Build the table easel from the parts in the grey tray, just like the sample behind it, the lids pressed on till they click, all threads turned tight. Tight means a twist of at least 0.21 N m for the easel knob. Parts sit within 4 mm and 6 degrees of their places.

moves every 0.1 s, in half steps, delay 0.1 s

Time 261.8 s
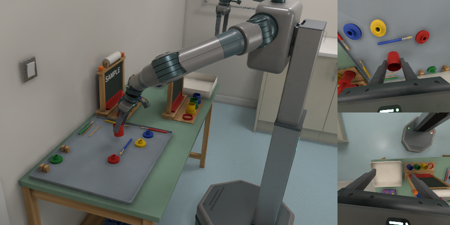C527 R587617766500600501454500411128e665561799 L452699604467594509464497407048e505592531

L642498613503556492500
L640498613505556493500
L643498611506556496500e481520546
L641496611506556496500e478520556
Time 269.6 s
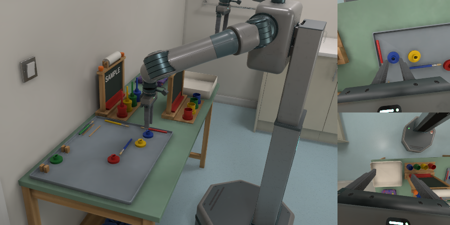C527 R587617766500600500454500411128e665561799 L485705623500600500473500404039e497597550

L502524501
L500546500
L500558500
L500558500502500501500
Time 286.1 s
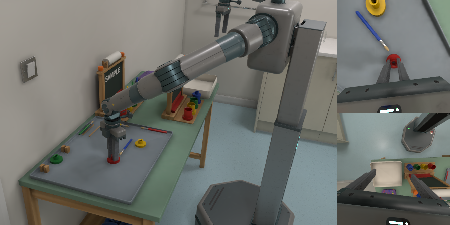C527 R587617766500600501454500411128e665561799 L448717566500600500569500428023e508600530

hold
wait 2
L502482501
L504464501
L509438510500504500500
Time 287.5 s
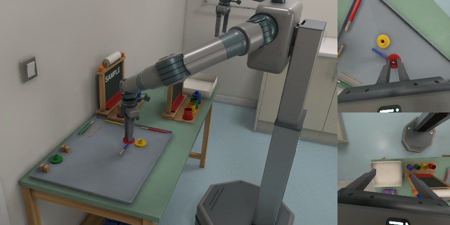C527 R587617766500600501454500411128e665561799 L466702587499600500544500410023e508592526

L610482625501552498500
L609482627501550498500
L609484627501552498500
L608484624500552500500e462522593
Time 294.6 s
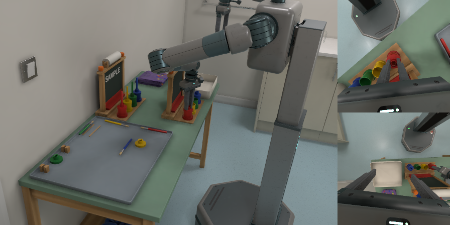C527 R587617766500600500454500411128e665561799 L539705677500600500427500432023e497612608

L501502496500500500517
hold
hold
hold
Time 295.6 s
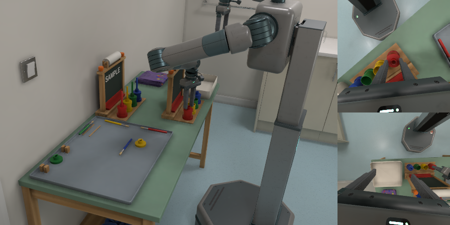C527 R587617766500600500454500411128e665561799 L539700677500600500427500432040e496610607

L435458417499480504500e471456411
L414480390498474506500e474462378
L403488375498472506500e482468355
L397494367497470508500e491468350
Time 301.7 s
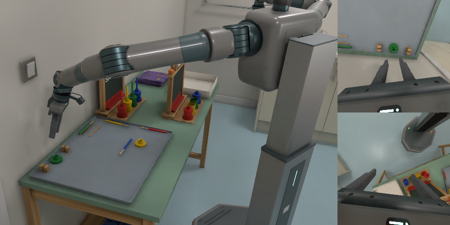C527 R625617716500600501423500436128e709561717 L384687561474597501498500400040e461583514

hold
hold
hold
hold
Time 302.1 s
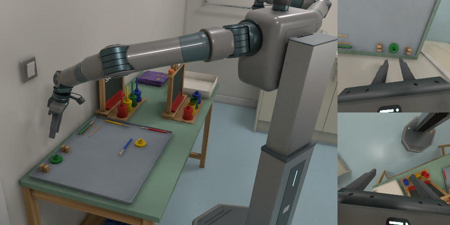C527 R625617716500600501423500436128e709561717 L384686562474597500498500400040e461583514

L503486499
L503474499
L503474499
L503488497
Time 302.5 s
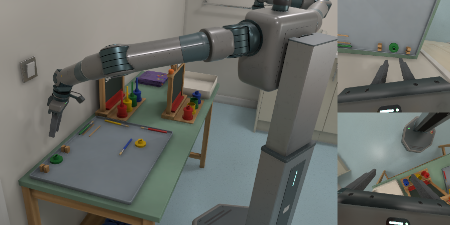C527 R625617716500600501423500436128e709561717 L384684562474597501498500400040e462582513

L503524497
L501558496
L501588496
L501598496
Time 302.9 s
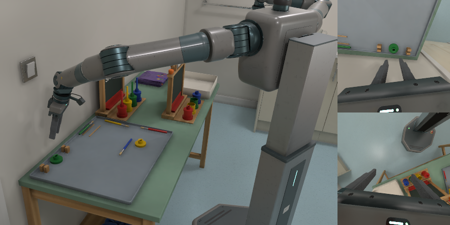C527 R625617716500600501423500436128e709561717 L384689561474597501498500400040e461583514

L501584496
L503560499
L503530499
hold
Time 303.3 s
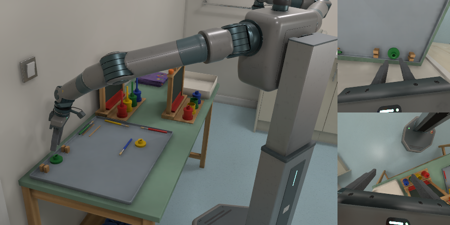C527 R625617716500600501423500436128e709561717 L384703561475597501498500400040e461591520

L503500499
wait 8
L501496498
hold
hold
L503498499
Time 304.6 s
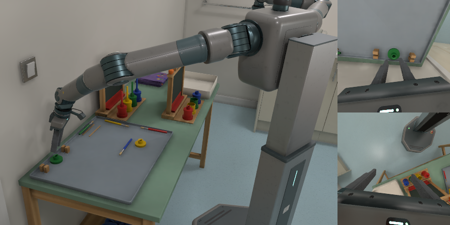C527 R625617716500600501423500436128e709561717 L384704561474597500498500400040e461592520

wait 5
L503508499500502500500
L501522498
L501544498e499526532
L501558498
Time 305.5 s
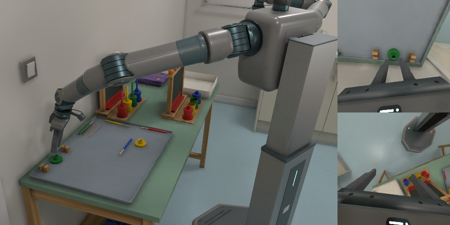C527 R625617716500600501423500436128e709561717 L384705561474597501497500400040e461593521

L501558496
L501544496501502503500
L501524496
hold
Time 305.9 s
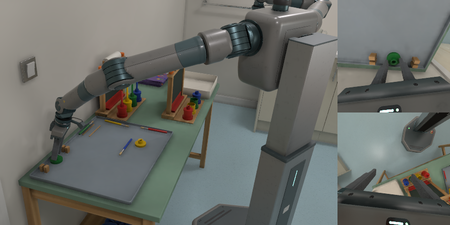C527 R625617716500600501423500436128e709561717 L384715560474597501496500400040e461599526

hold
hold
L502498501500500500460
hold
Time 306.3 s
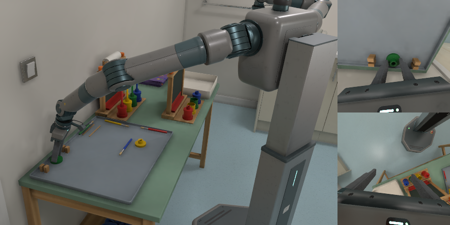C527 R625617716500600501423500436128e709561717 L384716560474596502496500400040e461600526

hold
hold
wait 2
L503482499
L504462499
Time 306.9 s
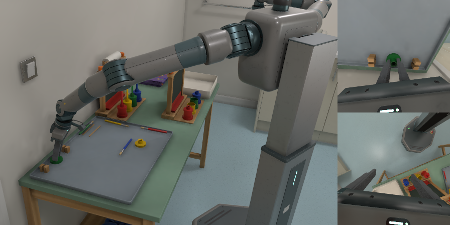C527 R625617716500600501423500436128e709561717 L384716560474596501496500400022e461600526

L511436504
L528420517500504500500
L558424538499508497500
L589440560499514497500
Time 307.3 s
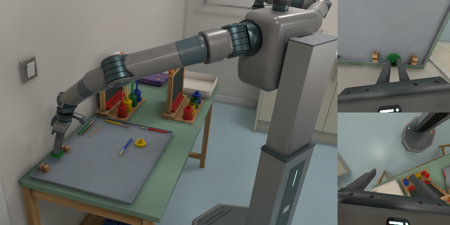C527 R625617716500600501423500436128e709561717 L386707562473596502495500400022e461594521

L614458578499518497500e501464475
L628466587499520497500e499472485
L637468592499520496500e497478497
L639468593499522496500
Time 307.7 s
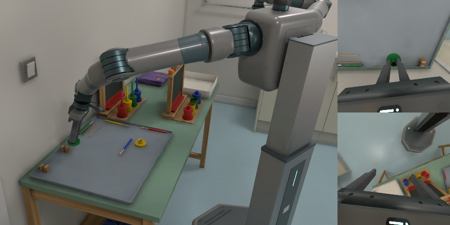C527 R625617716500600501423500436128e709561717 L405699575474597503485499401022e462587515

L639468593501522496500
L639468593501522498500
L640468594501522498500
L639470591499522497500e487502546
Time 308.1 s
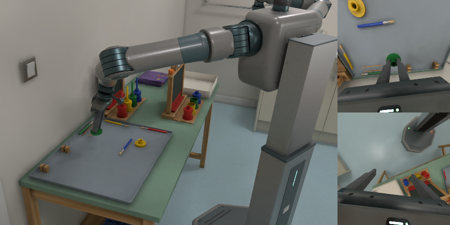C527 R625617716500600501423500436128e709561717 L427694591476597506472500404022e461585515

L639470593499522497500e485504558
L637468592499520497500e484506573
L639468593499520497500e485512582
L637468592501522498500e488516591
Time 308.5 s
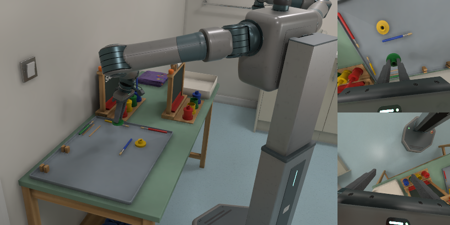C527 R625617716500600501423500436128e709561717 L450689608478597509461499408022e459586524

L639470591501522498500e490516603
L637470590501522498500e494516611
L637468590501522498500e499516621
L637468592501522498500e505516632
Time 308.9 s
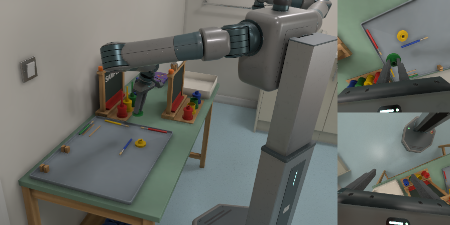C527 R625617716500600501423500436128e709561717 L473684624480597511449499414022e457588540

L637468592500522500500e512516638
L637468592500520500500e520514645
L636472594500520500500e530512651
L633478597503522499500
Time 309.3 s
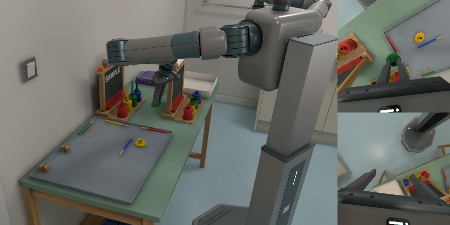C527 R625617716500600501423500436128e709561717 L496679640481597514439499421022e458591563

L625488607503522499500
L616498614503522499500e564520647
L606512624502522501500e573520644
L598522629502522501500e581520636
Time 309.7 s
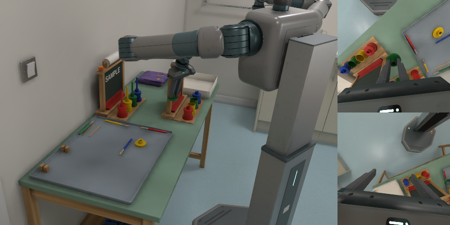C527 R625617716500600501423500436128e709561717 L517677659483597516429500429022e466594589

L592530633502522501500e588524626
L588534634504522501500e592526614
L587534636504522499500e599526608
L585534635504522501500e604526600
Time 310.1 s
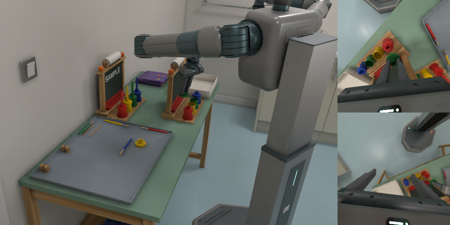C527 R625617717500600501423500436128e709561717 L532682683485597518421499439022e480597612

L584532633504520501500e611526593
L580534627504520501500e613522586
L566540605504516501500
L548546579504514501500
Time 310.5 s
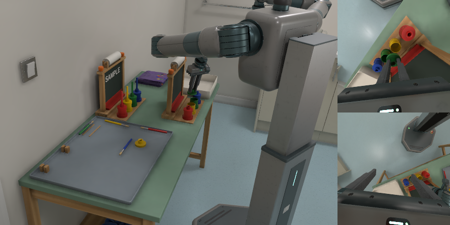C527 R625617716500600501423500436128e709561717 L546689706487597520414499449022e498601629

L525548543
L508546518
L497536501
L496522499
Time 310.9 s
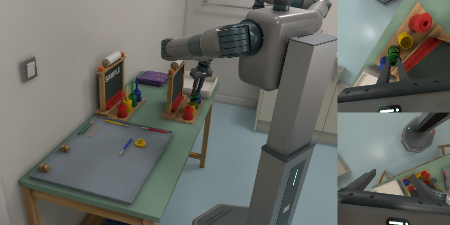C527 R625617716500600501423500436128e709561717 L551697714487597522412499453022e509606635

L499510497
L501504498
hold
hold
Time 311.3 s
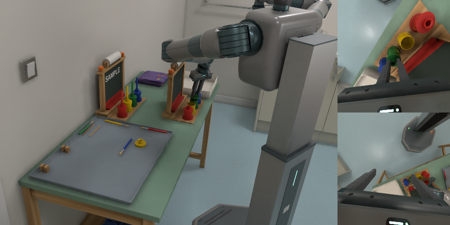C527 R625617716500600501423500436128e709561717 L551699714487597522412499453022e510608634

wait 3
L498498495
L496498494
hold
hold
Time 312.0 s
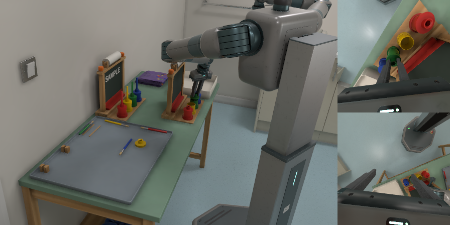C527 R625617716500600500423500436128e709561717 L551699714487597522412499453022e510608634

hold
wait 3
L498500499495500496500
L496502501488500491500
L495504502483500489500
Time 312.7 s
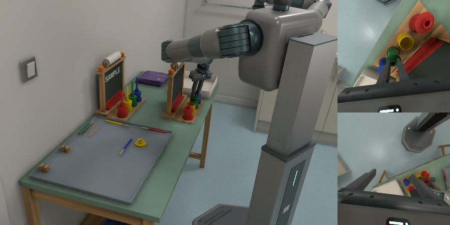C527 R625617716500600501423500436128e709561717 L550699714488597521412499453022e510608634

L495504502483500489500
L497504501488500493500
L498506499
L501506496
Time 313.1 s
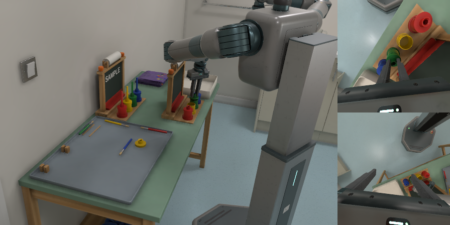C527 R625617717500600500423500436128e709561717 L549701715494599512412500453022e513609636

L499506496
L501504492e503498503
L502502490
L503498491502500501500
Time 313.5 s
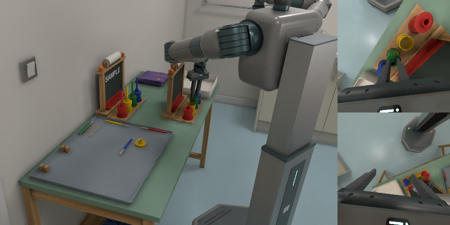C527 R625617716500600501423500436128e709561717 L550702714494599512412500453022e513609636

L503498492504500501500
L502498494509500503500
L501500496512500507500
L499502496516500508500
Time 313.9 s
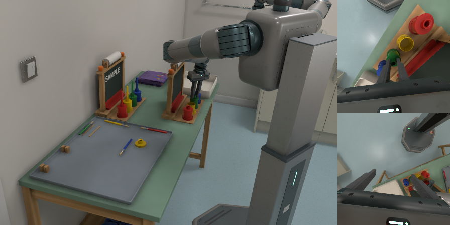C527 R625617716500600500423500436128e709561717 L550702713492599515412500453022e512609635

L499502496516500508500
L499502497512500507500
L500502500
L500506500
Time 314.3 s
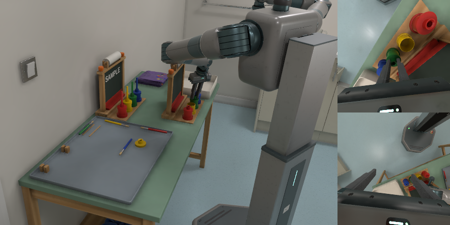C527 R625617716500600501423500436128e709561717 L550703713488597523412500453022e510610634

L500512500
L501518498
L499526496
L499532496
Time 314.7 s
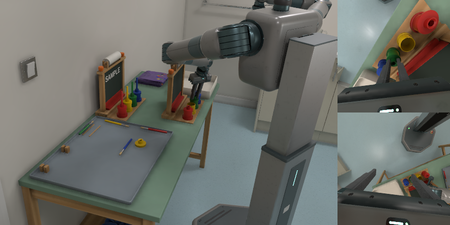C527 R625617716500600501423500436128e709561717 L550703714487596523412500453022e510610634

L499538497
hold
hold
L499528496
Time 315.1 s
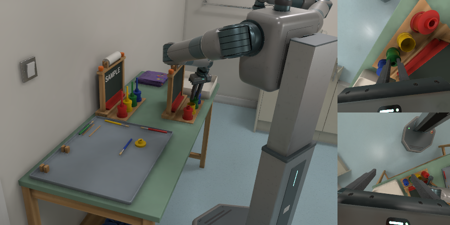C527 R625617716500600501423500436128e709561717 L550704714486596524412500452022e511611634

L499520496
L499510496
L499502496
L499500496e501494503
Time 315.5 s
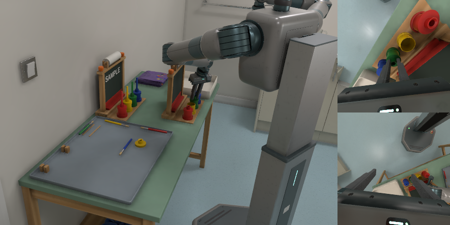C527 R625617716500600500423500436128e709561717 L550704714487596524412500453022e511611634

hold
hold
hold
hold
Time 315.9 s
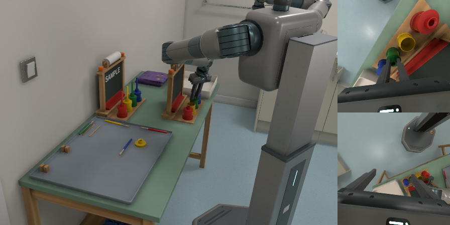C527 R625617716500600500423500436128e709561717 L550704714487596523412500453022e510610634

L499500496501500498517
hold
hold
L499500496
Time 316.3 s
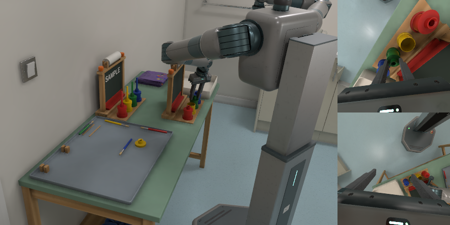C527 R625617716500600501423500436128e709561717 L550704714488596524412500453039e510610633

L501498496
L501484496
L499464496
L495440485
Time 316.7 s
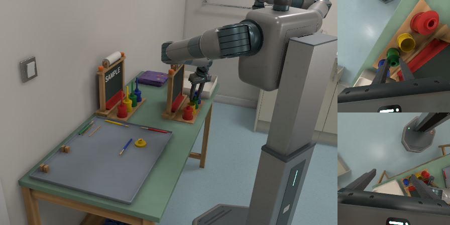C527 R625617716500600500423500436128e709561717 L550703714488596524412501453039e510610633

L491428467498498499500
L482440427497492497500e439466474
L474462390496488494500
L465484357494484494500
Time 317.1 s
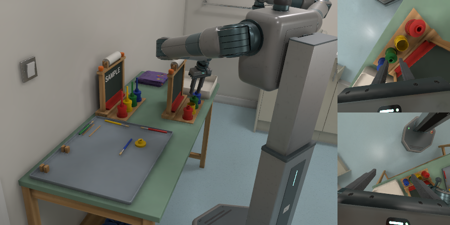C527 R625617716500600500423500436128e709561717 L548692707488597523413501451039e503605631

L460496341492484493500
L459500332493482491500e409510405
L455502331493482491500e412508398
L448504332492482493500e412504389
